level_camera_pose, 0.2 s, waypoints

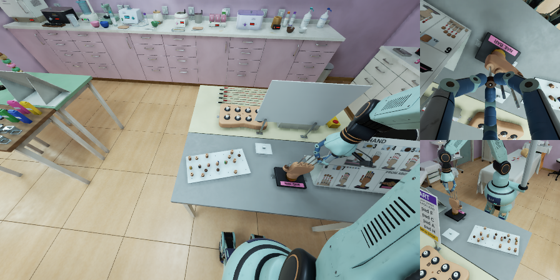R 478 531 290, 0 100 -1, -99 0 11, 13, tips 0 -14 146, 13 8 146, -12 8 146. Base. Camera 763, 0 81 59, 100 0 0
R619633323500600499401500511013t500500500i500500500m500500500 B500500500

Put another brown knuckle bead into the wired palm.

R619640323500600499401500511000t500507497i490495494m510495495
